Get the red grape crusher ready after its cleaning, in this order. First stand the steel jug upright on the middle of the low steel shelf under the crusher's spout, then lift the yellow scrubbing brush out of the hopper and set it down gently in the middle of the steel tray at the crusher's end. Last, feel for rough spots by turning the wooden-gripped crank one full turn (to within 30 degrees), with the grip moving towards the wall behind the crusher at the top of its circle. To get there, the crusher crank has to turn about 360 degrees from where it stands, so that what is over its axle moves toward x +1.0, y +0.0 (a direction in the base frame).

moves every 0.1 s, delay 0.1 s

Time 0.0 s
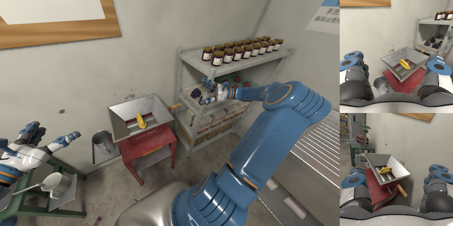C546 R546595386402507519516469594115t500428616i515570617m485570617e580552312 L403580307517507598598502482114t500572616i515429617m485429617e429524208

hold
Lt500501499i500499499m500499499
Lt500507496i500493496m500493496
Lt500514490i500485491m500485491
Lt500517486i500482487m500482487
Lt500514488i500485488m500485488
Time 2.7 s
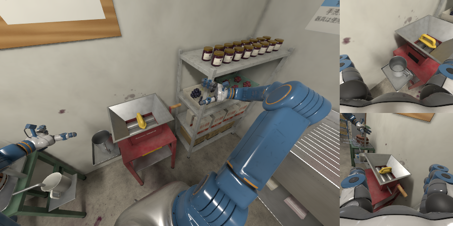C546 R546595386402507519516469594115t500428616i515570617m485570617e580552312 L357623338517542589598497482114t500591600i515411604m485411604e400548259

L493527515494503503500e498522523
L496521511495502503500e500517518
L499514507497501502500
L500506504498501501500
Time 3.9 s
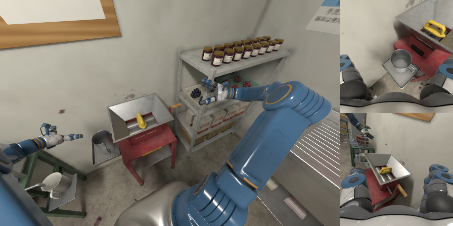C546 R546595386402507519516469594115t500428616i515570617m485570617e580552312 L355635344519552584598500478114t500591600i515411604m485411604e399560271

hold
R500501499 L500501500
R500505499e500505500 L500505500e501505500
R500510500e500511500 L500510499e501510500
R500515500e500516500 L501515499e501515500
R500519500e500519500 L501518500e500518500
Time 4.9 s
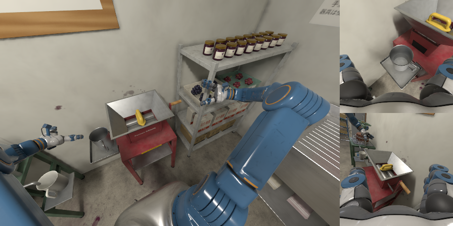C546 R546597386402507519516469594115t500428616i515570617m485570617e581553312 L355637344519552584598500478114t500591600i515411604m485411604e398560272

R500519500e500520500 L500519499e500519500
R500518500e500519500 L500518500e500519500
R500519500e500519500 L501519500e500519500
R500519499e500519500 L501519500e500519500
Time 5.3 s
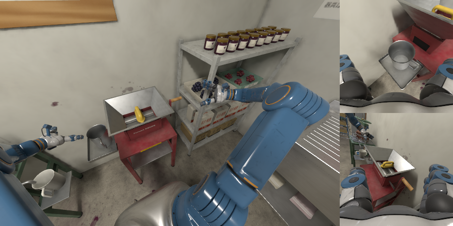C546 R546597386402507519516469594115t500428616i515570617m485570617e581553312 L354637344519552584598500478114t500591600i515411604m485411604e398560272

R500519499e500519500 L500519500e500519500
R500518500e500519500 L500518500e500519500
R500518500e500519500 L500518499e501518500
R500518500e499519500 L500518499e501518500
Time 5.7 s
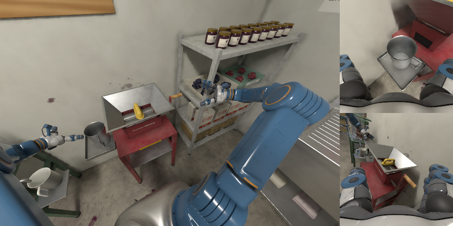C546 R546597386402507519516469594115t500428616i515570617m485570617e581554312 L355637345519552584598500478114t500591600i515411604m485411604e398562272

R501519499e500519500 L500519500e500519500
R500518499e500519500 L500519500e500519499
R500519500e500520500 L500519500e500519499
R500520500e500520500 L500519499e500520500
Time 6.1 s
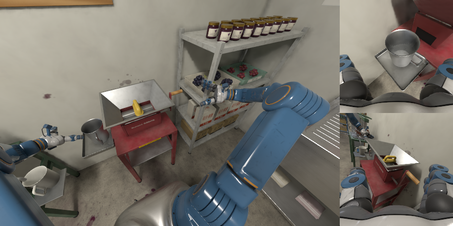C546 R546597386402507519516469594115t500428616i515570617m485570617e581554312 L355637344519552584598500478114t500591600i515411604m485411604e398562272

R500519500e500520500 L500519499e501519500
R500519499e500520500 L500520500e500520500
R500519499e500520500 L500520500e500520500
R500520500e500520500 L500519500e500520500
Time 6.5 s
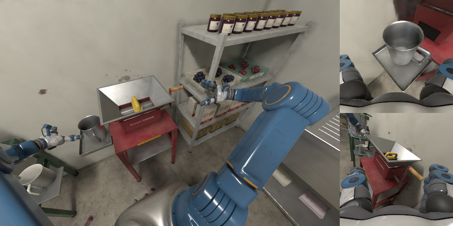C546 R546597386402507519516469594115t500428616i515570617m485570617e581553312 L355637344519552584598500478114t500591600i515411604m485411604e398560272

R501520500e500520500 L500519500e501519500
R501518500e500519500 L500518500e501519500
R500515500e499518499 L500515500e501517499
R500510499e498514498 L500510500e502513498
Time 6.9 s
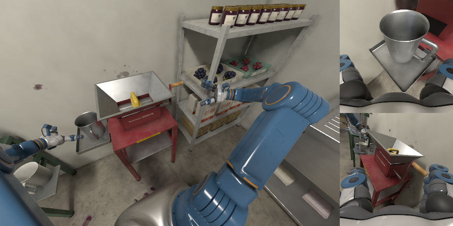C546 R546597386402507519516469594115t500428616i515570617m485570617e581553312 L354637344519552584598500478114t500591600i515411604m485411604e398560272

R500505499e499508499 L501505499e502507499
hold
L500500500
hold
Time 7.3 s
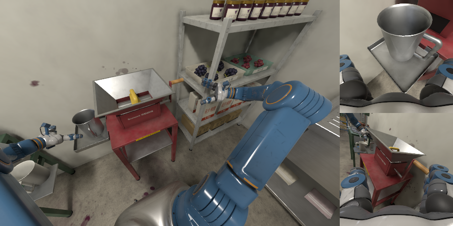C546 R546595386402507519516469594115t500428616i515570617m485570617e580552312 L355635344519552584598500478114t500591600i515411604m485411604e399559271

hold
hold
L499503500503502499500t500495505i500504503m500504503
L498507502506505498500t500490509i500509507m500509507
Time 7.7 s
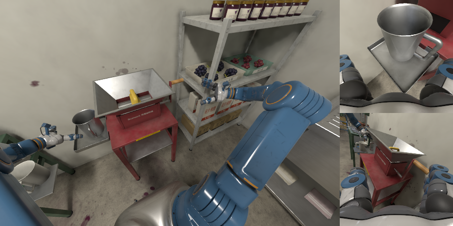C546 R546595386402507519516469594115t500428616i515570617m485570617e580552312 L355635344519552584598500478114t500591600i515411604m485411604e399559272

L498511503509507497500t500489510i500509507m500509507
L498512503510509496500t500489509
L497513504512510495500t500495504i500503502m500503502
L497514504513510495500t500496503i500503501m500503501
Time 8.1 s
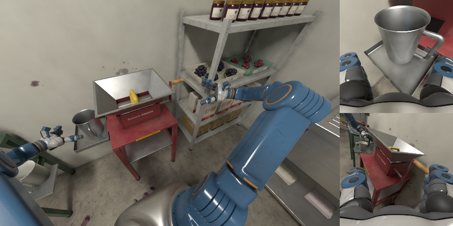C546 R546595386402507519516469594115t500428616i515570617m485570617e580552312 L354639346530541586595499468114t500581610i515421613m485421613e392569272

L497515504513510495500i500500499m500500499
L498513505512510495500t500498501i500499499m500499499
L502512509510508495500
L506510515508506496500
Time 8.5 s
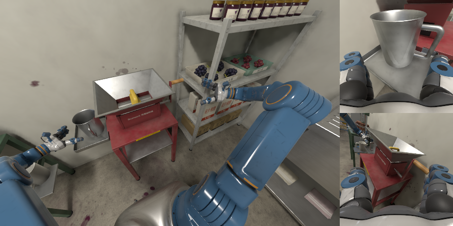C546 R546595386402507519516469594115t500428616i515570617m485570617e580552312 L352645348546521586588499453114t500577612i515426616m485426616e385591271

L510507520505504498500
L513505522503502499500
L515503523
L515502523t500498501i500506501m500506501
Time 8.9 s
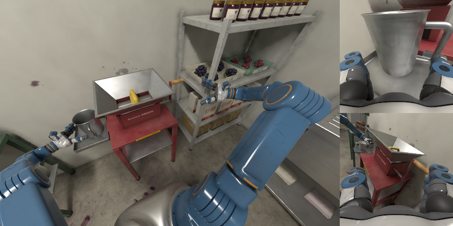C546 R546595386402507519516469594115t500428616i515570617m485570617e580552312 L356648355552513584585500447114t500577613i515426616m485426616e385605273

L513501520t500496502i500509501m500509501
L510501516i500508501m500508501
L505500509t500497502
Lt500493502i500504499m500504499
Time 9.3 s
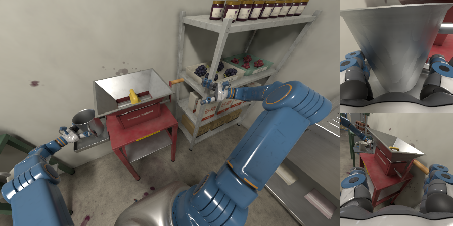C546 R546595386402507519516469594115t500428616i515570617m485570617e580552312 L362650364552512584585500447114t500574614i515434618m485434618e388608277

Lt500492502i500499500m500504500
Lt500494501m500504500
Lt500499500i500502500m500501500
Lt500496502i500506501m500504501
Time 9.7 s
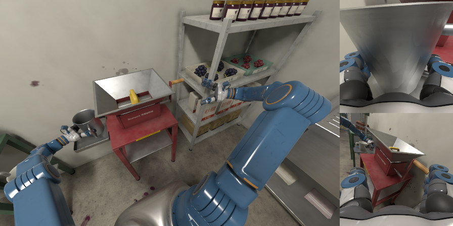C546 R546595386402507519516469594115t500428616i515570617m485570617e580552312 L362650365552512584585500447110t500568616i515434617m485437617e389608277

Li500506501m500505501
Lt500495502
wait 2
L500495499
L500489498
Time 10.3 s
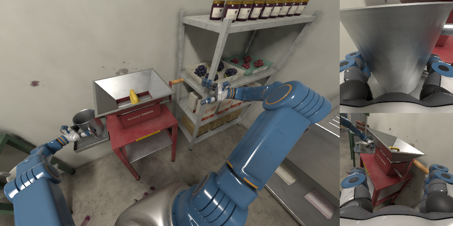C546 R546595386402507519516469594115t500428616i515570617m485570617e580552312 L362650365552512584585500447107t500567616i515436617m485438617e389608277

L499483497t500494502i500506501m500506501
L498481497m500506501
L498481497t500494501i500506501m500506501
L499483497t500494501m501505501
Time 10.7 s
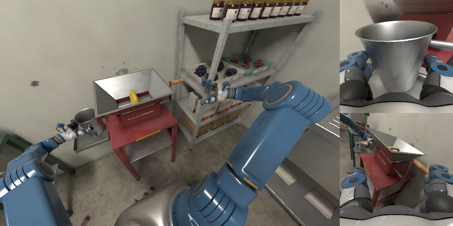C546 R546595386402507519516469594115t500428616i515570617m485570617e580552312 L362643364552512585585500448100t500564618i515440618m484442618e388601277

L500489498t500499500i500502500m501501500
Lt500501499
Lt500500499
L500500500t500499500i500501500m499500500
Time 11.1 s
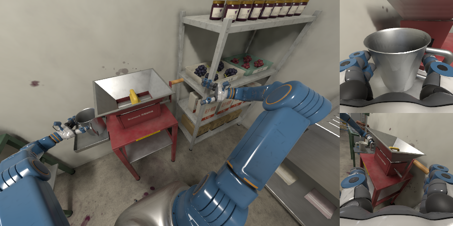C546 R546595386402507519516469594115t500428616i515570617m485570617e580552312 L361639364552512584585500447094t500561617i515443618m485444618e388597276

Lt500498500i500502500m499501500
Lt500502500i500497500m500496500
Lt500510498i500489499m500488499
Lt500514497i500486498m500485498
Lt500512496i500487497m500485496
Lt500509496i500491497m500490497
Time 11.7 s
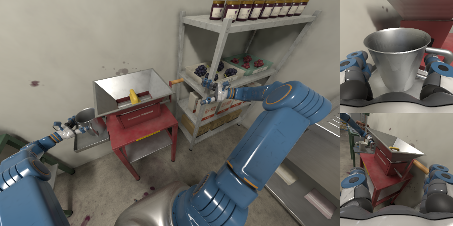C546 R546595386402507519516469594115t500428616i515570617m485570617e580552312 L361639364552512584585500447110t500568616i515435618m485435618e388597276

Lt500506497
Lt500505497
L500501500t500503498
L500508499
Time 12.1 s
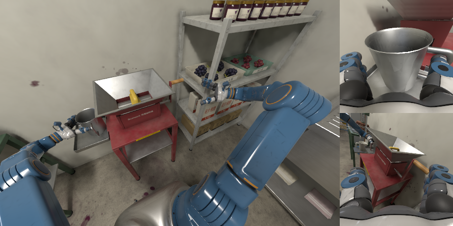C546 R546595386402507519516469594115t500428616i515570617m485570617e580552312 L361639364552512584585500447114t500577613i515427615m485425615e388597276

L500516499t500499500
L501519500t500498501
L502518502
L504513506t500499501
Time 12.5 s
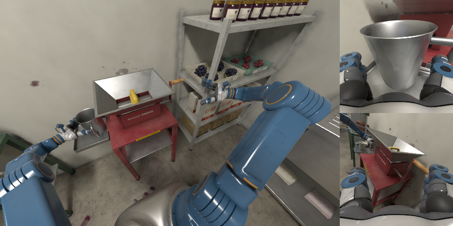C546 R546595386402507519516469594115t500428616i515570617m485570617e580552312 L362645364552512584585500447114t500577612i515426615m485425615e388602277

L506509509t500493503i500501501m500503502
L508504511t500491503i500503502m500506502
L508502510t500497502m500507502
L504501506t500496501i500504502
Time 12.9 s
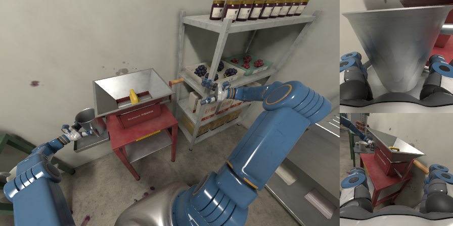C546 R546595386402507519516469594115t500428616i515570617m485570617e580552312 L363649366552512584585500447114t500573614i515426615m485426616e389608278

Lt500498501i500504501m500506500
L500500500t500498501i500504501m500505500
Li500506500m500505500
Lm500505500
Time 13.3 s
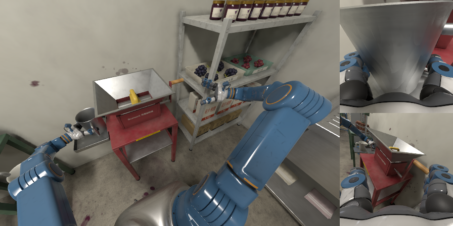C546 R546595386402507519516469594115t500428616i515570617m485570617e580552312 L365650369552512584585500447113t500569616i515431617m485435617e390609279

Li500504500m500499500
Lt500494502i500502501m500503501
L500499500
Li500502501m500504501
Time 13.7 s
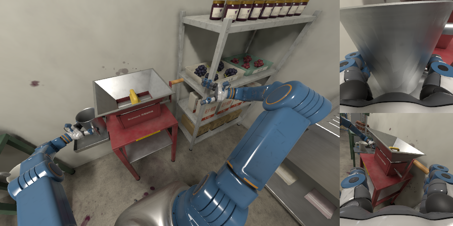C546 R546595386402507519516469594115t500428616i515570617m485570617e580552312 L365650369552512584585500447111t500569616i515435617m485437617e390608279

Li500503501m500504501
hold
hold
L500494499
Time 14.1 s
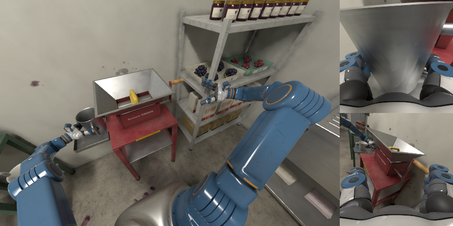C546 R546595386402507519516469594115t500428616i515570617m485570617e580552312 L365650369552512584585500447108t500567617i515435618m485437618e390608279

L499489498t500496501i500504501m500505501e501489504
L499483498t500496501i500504501e501484503
L499481497t500495501i501504501m500505501
L498480497t500495501i501505501m501506501
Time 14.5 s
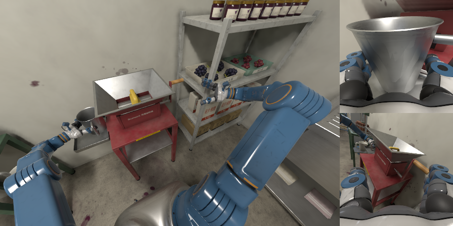C546 R546595386402507519516469594115t500428616i515570617m485570617e580552312 L365646368552512584585500447105t500565617i515436618m484439618e390604279

L499485497t500495501m501506501
L500489499t500497500m501504500
Lt500500499i500500499m501502500
hold
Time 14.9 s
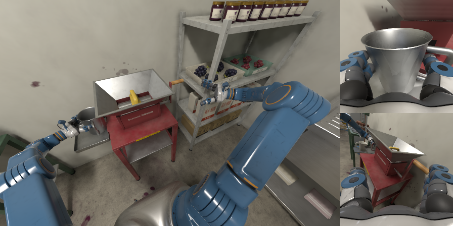C546 R546596386402507519516469594115t500428616i515570617m485570617e581553312 L364640367552512584585500447097t500562617i515440619m485443618e390598279

Lt500499500i500500499m501502500
Lt500498500i500501500
hold
Lt500498500m500503500
L501500500t500498500i500501500
hold
Lt500497500i500502500
Lm500504500
hold
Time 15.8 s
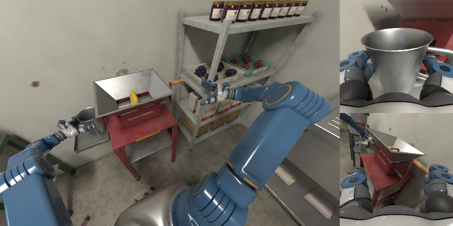C546 R546596386402507519516469594115t500428616i515570617m485570617e581552312 L364640367552512584585500447096t500561616i515441618m485443618e390598279

Lt500499500i500501500m500502500
Lt500500501i500499500m500499500
Lt500501500
Lt500502500i500498500m500498500
L500500501t500503500i500497500m500497500
Lt500503500i500496500m500497500
Lt500508499i500490499m500489500
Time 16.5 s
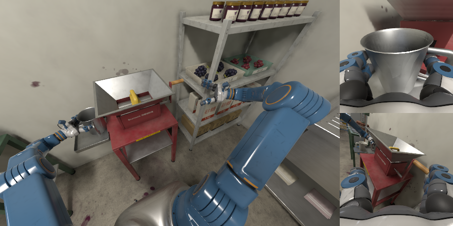C546 R546596386402507519516469594115t500428616i515570617m485570617e581552312 L364640367552512584585500447101t500564616i515439618m485441617e390598279

Lt500512497i500487497m500488499
Lt500512496i500490498m500489498
Lt500511494i500495498m500494498
Lt500507495
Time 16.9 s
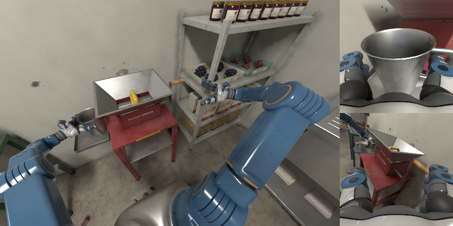C546 R546596386402507519516469594115t500428616i515570617m485570617e581552312 L364640367552512584585500447114t500575614i515427616m485429617e390599279

Lt500502499m500498499
L500504499t500497502
L499512498t500495503
L499518499
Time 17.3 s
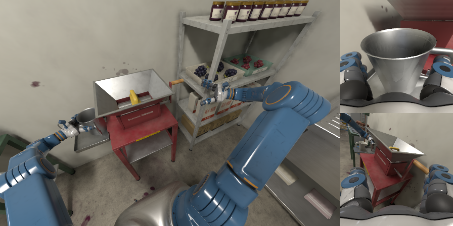C546 R546596386402507519516469594115t500428616i515570617m485570617e581552312 L364641367552512584585500447114t500580611i515426615m485426616e390599279

L499518500
L501516502
L504513505
L504508505
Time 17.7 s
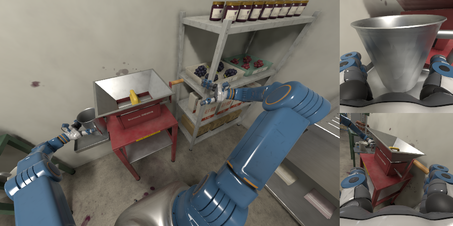C546 R546596386402507519516469594115t500428616i515570617m485570617e581552312 L364648368552512584585500447114t500575613i515426615m485426615e390607279

hold
L500500500
hold
hold
L502500499
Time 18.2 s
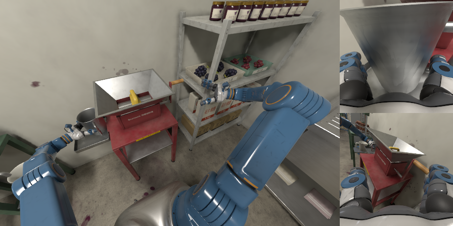C546 R546596386402507519516469594115t500428616i515570617m485570617e581552312 L365651369552512584585500447114t500575613i515426615m485426615e390610279

L504500499t500494502i500502501m500503501
L503499499t500490503i500504502m500505502
hold
Lt500493501i500504502m500506501
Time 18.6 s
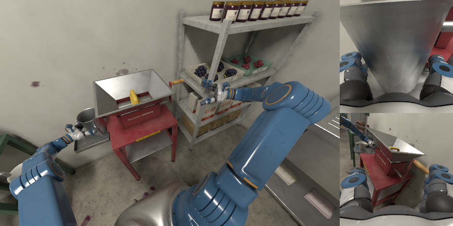C546 R546596386402507519516469594115t500428616i515570617m485570617e581552312 L366651369552512584585500447114t500571615i515427616m485428616e390608279

Lt500495500i500506501m500506501
Lt500501500i500506501m500506500
Lt500502500i500505500m500505500
Lt500494501i500503501m500502501
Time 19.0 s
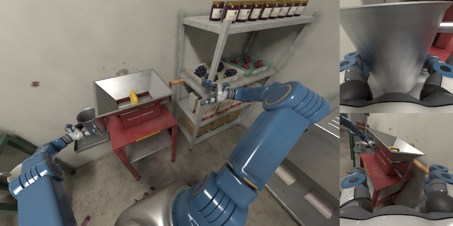C546 R546596386402507519516469594115t500428616i515570617m485570617e581552312 L366651369552512584585500447109t500565616i515432617m485435617e390608279

Lm500501501
Lm500502501
Li500504502m500504501
Li500505502
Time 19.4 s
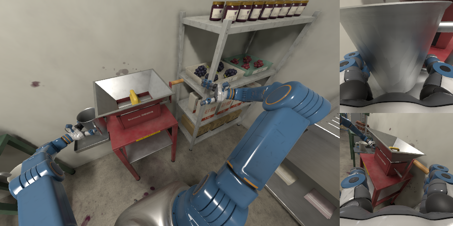C546 R546596386402507519516469594115t500428616i515570617m485570617e581552312 L366651369552512584585500447106t500563616i515432617m485435618e390608279

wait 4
L500497499
L498495497
L497493495
L497493495t500497501i500504501m500504501
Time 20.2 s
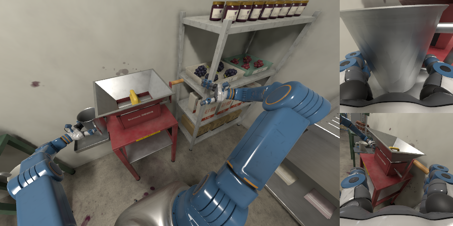C546 R546596386402507519516469594115t500428616i515570617m485570617e581552312 L365650368552512584585500447103t500562616i515434618m485437618e390607279

L498493495
L498494496t500497500i500502500m500501500
L499496497
Lt500498500i500501500m500501500
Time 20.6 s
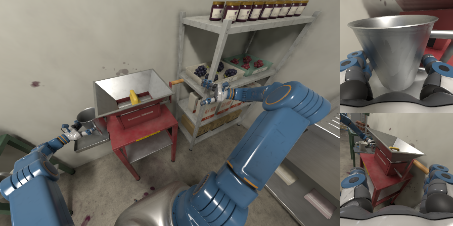C546 R546596386402507519516469594115t500428616i515570617m485570617e581552312 L364648366552512584585500448098t500559617i515437619m485439619e389603278

Lt500497500i500502500m500502500
L500500500t500496500i500503500m500503500
L499500499t500497500
L496500493t500501500i500501500m501500500
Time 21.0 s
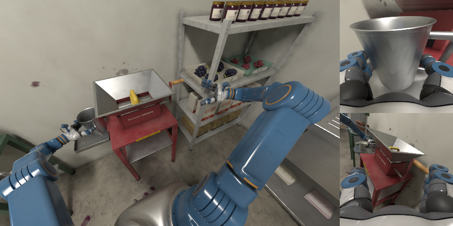C546 R546596386402507519516469594115t500428616i515570617m485570617e581552312 L364647366552512584585500447093t500556617i515439618m485441618e389603278

L492500487t500506500i500498499m500497499
L487499480t500510499i500497499m500494499
L485499475500501500500t500502499i500500499m500500499
L488498472500503500500t500490499i500507499m500508499
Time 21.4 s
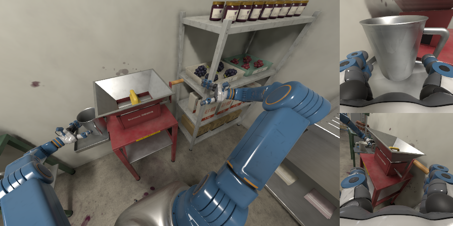C546 R546596386402507519516469594115t500428616i515570617m485570617e581552312 L360647359552512584585500447101t500562616i515438618m485439618e387602276

L494497471501505500500t500489500i500511500m500511500
L504496475501508499500t500489500i500511500m500511500e497497495
L512495480501510499500t500489500i500512500m500512500e499498501
L519495486502510499500t500489500i500512500m500512500
